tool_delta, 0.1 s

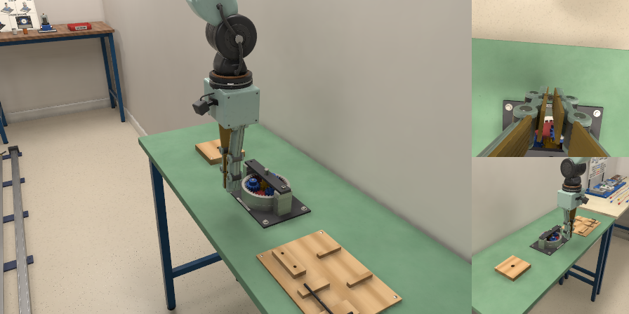R -10 481 777, 0 100 0, -42 0 91, 8. Base. Camera 575, 0 47 88, 100 0 0

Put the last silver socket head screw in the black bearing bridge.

R488511494500500463492 B500500500
